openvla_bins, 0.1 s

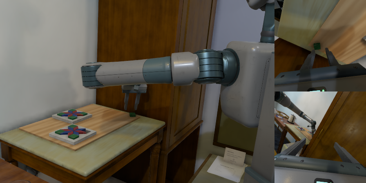R 602 -112 1461, -100 0 4, 4 -58 81, 128. L -37 89 1483, -15 80 59, -97 -1 -23, 46. Base. Camera 509, 6 -97 -24

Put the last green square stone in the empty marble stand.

128 128 128 128 128 128 255 128 128 128 128 128 128 92 128 128 128
